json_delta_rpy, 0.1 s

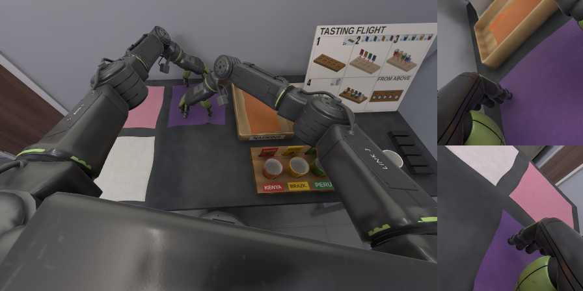R 500 168 34, 5 3 -100, -22 98 2, 81, tips 15 -1 125, 21 95 127, 4 95 126, -13 97 122, -28 99 105. L 668 209 33, 12 0 -99, -21 98 -3, 82, tips 15 1 125, 20 -95 127, 4 -97 125, -13 -97 121, -28 -97 106. Base. Head 10 60. Camera 91 14 539, 49 9 -87, 17 -98 0

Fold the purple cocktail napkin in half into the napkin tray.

{"right": {"position": {"x": -0.4, "y": 0.4, "z": -1.6}, "thumb": {"thumb_x": 0.3, "thumb_y": 1.8, "thumb_z": 0.2}}, "left": {"position": {"x": -0.3, "y": 0.0, "z": -1.7}, "grip": 0.84, "thumb": {"thumb_x": 0.5, "thumb_y": -2.4, "thumb_z": 0.0}}}
